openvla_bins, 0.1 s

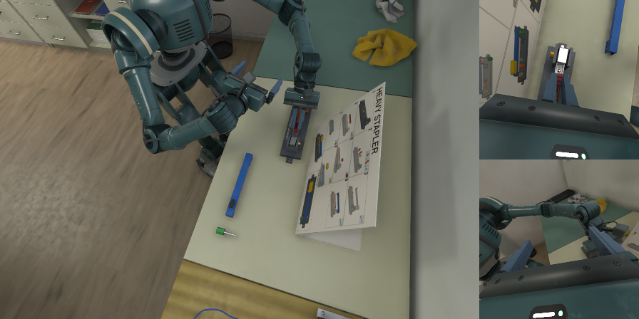R 60 -244 749, 49 -69 54, 86 47 -18, 110. L 200 -121 918, -7 87 50, -95 -21 23, 11. Base. Camera 851, -11 -47 -88

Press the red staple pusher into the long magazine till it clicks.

128 128 128 128 128 128 255 129 128 130 128 128 128 0 128 128 128
